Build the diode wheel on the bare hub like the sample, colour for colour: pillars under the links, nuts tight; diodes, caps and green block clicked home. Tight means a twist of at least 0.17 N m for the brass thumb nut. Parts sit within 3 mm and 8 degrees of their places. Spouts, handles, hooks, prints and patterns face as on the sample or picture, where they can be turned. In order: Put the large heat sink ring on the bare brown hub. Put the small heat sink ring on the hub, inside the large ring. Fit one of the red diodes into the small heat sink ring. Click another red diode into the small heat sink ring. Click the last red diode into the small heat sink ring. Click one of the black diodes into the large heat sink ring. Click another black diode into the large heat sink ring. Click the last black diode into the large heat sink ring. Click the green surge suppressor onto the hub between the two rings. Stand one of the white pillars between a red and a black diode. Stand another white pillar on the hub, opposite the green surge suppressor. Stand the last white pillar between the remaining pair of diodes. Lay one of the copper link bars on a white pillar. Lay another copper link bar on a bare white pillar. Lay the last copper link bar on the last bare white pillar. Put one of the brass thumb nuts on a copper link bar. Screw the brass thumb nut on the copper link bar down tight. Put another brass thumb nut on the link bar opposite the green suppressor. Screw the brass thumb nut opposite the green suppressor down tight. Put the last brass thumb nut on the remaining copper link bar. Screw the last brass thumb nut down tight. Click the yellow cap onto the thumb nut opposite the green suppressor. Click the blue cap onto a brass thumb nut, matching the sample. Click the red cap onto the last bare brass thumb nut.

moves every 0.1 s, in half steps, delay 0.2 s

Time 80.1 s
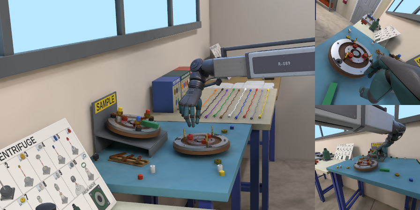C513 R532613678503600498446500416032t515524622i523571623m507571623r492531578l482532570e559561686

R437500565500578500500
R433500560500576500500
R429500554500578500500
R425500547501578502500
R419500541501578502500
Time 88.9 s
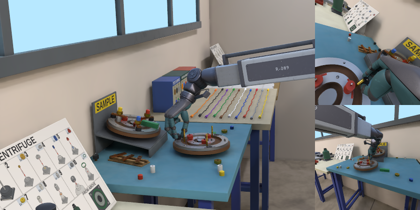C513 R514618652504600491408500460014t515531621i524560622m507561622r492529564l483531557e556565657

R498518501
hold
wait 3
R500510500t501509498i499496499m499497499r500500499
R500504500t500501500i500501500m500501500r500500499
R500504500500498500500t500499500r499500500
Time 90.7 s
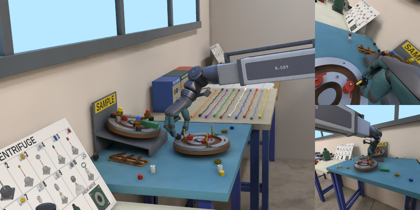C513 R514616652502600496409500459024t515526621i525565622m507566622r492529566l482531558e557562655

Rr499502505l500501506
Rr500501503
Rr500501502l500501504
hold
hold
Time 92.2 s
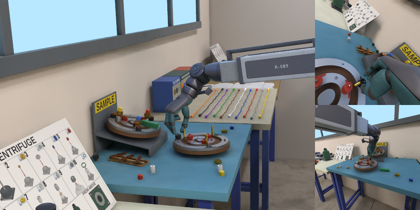C513 R515613653500600499408500460019t515531622i524566623m507564623r492531578l482532570e559560653

Rt500504500i500496500m500494500
Rt500505500i500496500m500494500
Rt500505500i500496499m500495500
Rt500505500i500496499
Rt500504500
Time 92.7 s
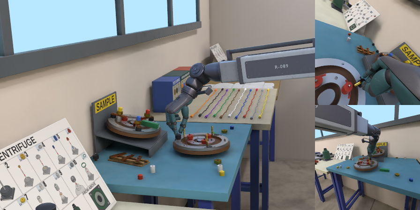C513 R515613653500600499408500460003t515539622i524560622m507554623r492531578l482532570e559560653

Ri500501500
R498502501
R498504501t500502499
R499508503t500501499i500501500
R499512503
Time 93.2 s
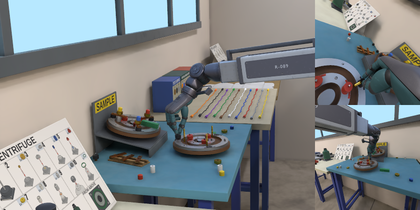C513 R514613652500600499408500460000t515542623i524558622m507553624r492531578l482532570e559560653

R498516501t500506498i500503501m499496498
R498520501t500507498i500502501m499495498r500499497l501499498
R496524501r500499496l501499497
R498528501r500499496l501499497
R498532501r500499496l501500497
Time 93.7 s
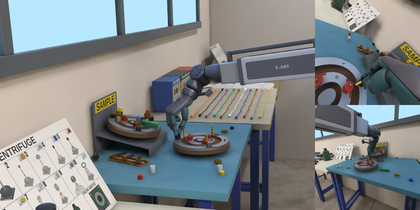C513 R515615653499600499408499460000t517546621i524561623m506551623r492531577l482532569e559562653

R496528501t499505498r500499496
R496528501
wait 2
R496516501t499504499m500500499
R498504501t499494501i500504500m500508501r500501502l500501502
R496498501t498484501i500509500m500518501r500501503l500500504
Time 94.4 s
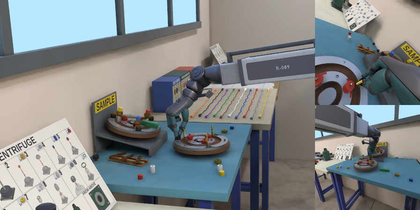C513 R515616653499600499408499460000t517544621i524561623m506550622r492530572l483531565e558563653

R497492499t498481501i500509500m500519501l500501506
R500478500t499484501i500506500m500514500r499501503l500500504
R500468500t500492500i500503499r499501503l500501502
R500464500t500498500i500501499m500502500l500501501
R500466500
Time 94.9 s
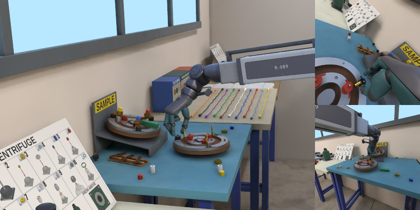C513 R514613653500600499408500460028t515526622i524570624m506570623r492531576l482532569e559561653

R499474503
R499484503
hold
hold
hold
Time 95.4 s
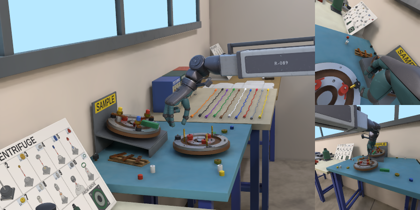C513 R515606653500600499408500460032t515524622i524571623m506572623r491532579l482532570e559554653

B500504500
B501516500
B503528500
B503532500
B502523500
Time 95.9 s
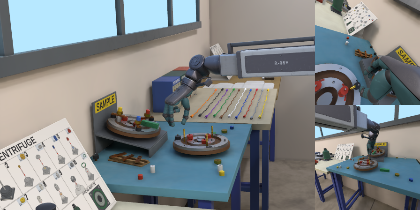C513 R514605651500600499408499460032t515524622i524571623m506572623r491532579l482532570e558554650

hold
hold
hold
R497500499
hold
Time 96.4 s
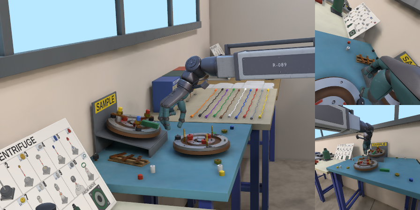C513 R510605641500600499408500460032t515524622i524571623m506572623r491532579l482532570e554554642

hold
hold
R495500497500504500500
R488500489500508500500
R479500480500516500500
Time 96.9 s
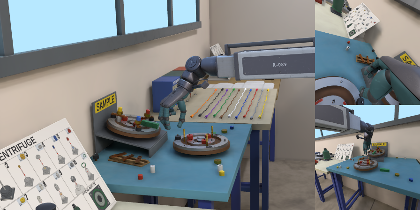C513 R510605641500600499408500460032t515524622i524571623m506572623r491532579l482532570e554554642

R470500472500522500500
R457500464500532500500
R443502455500542500500
R427502450500554500500
R414500450500564500500
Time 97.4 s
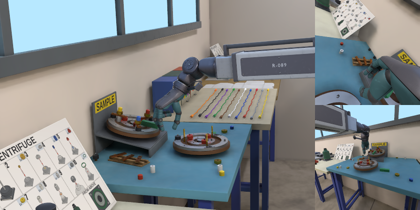C513 R503605635500600499403500478032t515524622i524571623m506572623r491532579l482532570e551554632

R408498456501568502500
R405500466501568504500
R403500479501568502500
R400502490503568501500
R398506504503568501500
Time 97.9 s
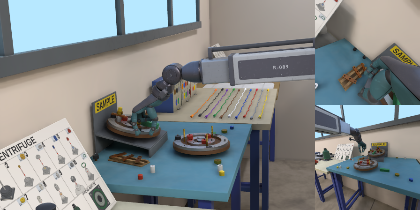C513 R481606622500600499406501535032t515524622i524571623m506572623r491532579l482532570e532554610

R397510514500568500500
R399518526500566500500
R402526534502564499500
R420532532502552499500
R440536528501538502500
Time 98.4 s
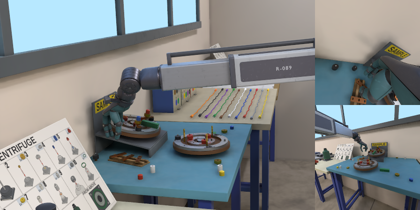C513 R454608623500600499446501584032t515524622i524571623m506572623r491532579l482532570e497556599

R464538520501524502500
R482536514500512500500
R492526507500506500500
R497516503
R500510500
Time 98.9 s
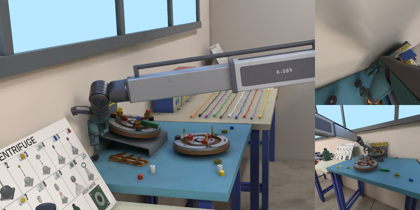C513 R439617629500600500476500597032t515524622i524571623m506572623r491532579l482532570e474565601

R503506501
hold
R501500502
hold
hold
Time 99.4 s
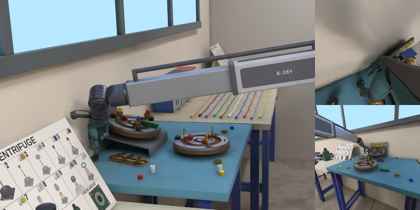C513 R439620630500600500477500597032t515524622i524571623m506572623r491532579l482532570e474567601

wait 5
R501504502
R501512502
R501518502
R501520502
R499518503
R499516503
R501512502
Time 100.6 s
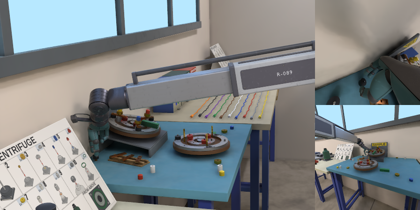C513 R439624630500600500477500597032t515524622i524571623m506572623r491532579l482532570e474570601

R501506502
R501502502
hold
hold
Rt500502500m500498500
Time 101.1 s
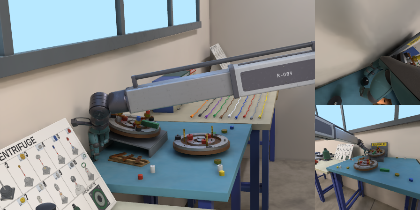C513 R439626630500600500477500597032t515524622i524571623m506572623r491532579l482532570e474573601

Rt500506500i500497500m500495500
Rm500495500
Rt500505500i500496500m500494500
Rt500504500i500496500m500495500
Rt500504500i500496500m500495500
Rt500502500i500496500m500494500
Rt500499500i500496500m500500499
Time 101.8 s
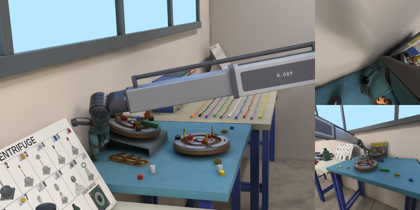C513 R439626630500600500477500597019t515531622i524567623m506564623r491532579l482532570e474573601

hold
Rt501509497m500495498r500499498
Rt501516495i499497499m500491498r500499496l501499496
Rt501511497i499498500m500494499l502499496
Rt501511497i499496499m500494498r500499496l502500496
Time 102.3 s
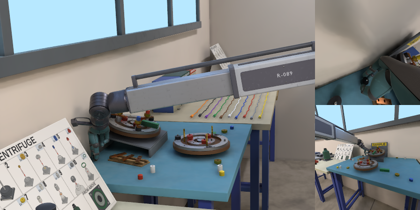C513 R439626630500600500477500597017t515530622i524563623m506562623r491532578l482532570e474573601

R500496500t501512496i499494499m499492497r500499496l502500496
R500490500t501513495r500499496l501499496
R501478502r500499496l501499496
R501466504t501513496r500499496l501499496
R506450504500502500500r500499496
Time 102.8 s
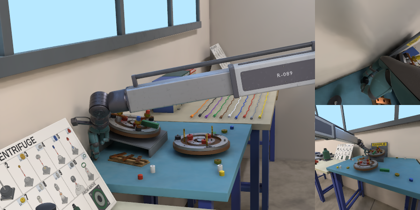C513 R439625630500600500477500597015t516532622i523563623m506562623r491530573l483531563e474572601

R514434504499506498500r500499496l500500497
R530422509499512498500r500500496
R549418514500520500500t501514495m500491496r500500496
R574422520500530500500t501516494i499493498r500500496
R595432526500540500500t501517493m500490495
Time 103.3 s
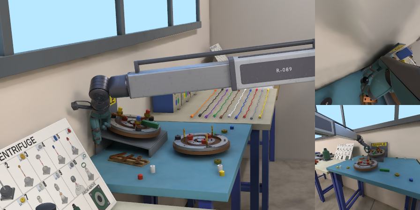C513 R442610631500600500481500598015t515532622i523563623m506561623r492529567l483530558e476559601

R607444531500546500500t501518493i499492498m500489495r500500497
R614458533499548498500
R618470533499550498500
R621478535499552498500
R621486535499552498500
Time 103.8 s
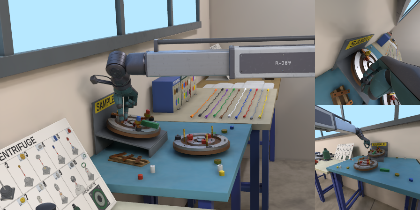C513 R468593637499600500518501598014t516533622i524563623m506561623r492528565l483531557e492544605

R621492535501552497500
R622496534501552497500
R622500534499552498500
R621506535499552498500
R621510535499552496500
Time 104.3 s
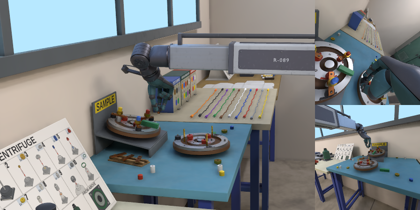C513 R501589646498600500562501579014t516533622i524563623m506561623r492528565l483531557e511540616

R621518535499552496500
R618528533499552498500
R611544531501548497500
R602560528501544497500
R574568522499532498500
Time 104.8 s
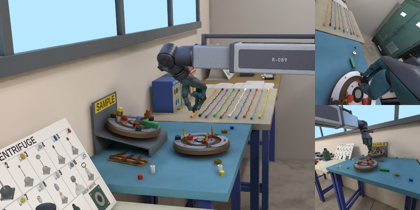C513 R534593655499600500591501541014t516533622i524563623m506561623r492528565l483531557e533543630

R547568514499520498500
R523560507499512498500
R508548504
R501532504
R501522502t500514495i499494498m499490495
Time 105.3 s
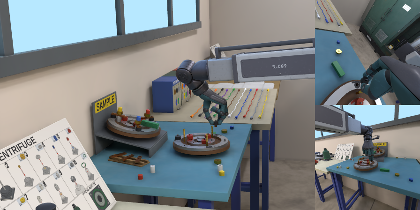C513 R552610660500600500599500516014t516533622i524563623m506561623r492528565l483531557e546558639

R500512500t500511496i499495499m499491496
R498506501
Rt500512496
Rm500492497
hold
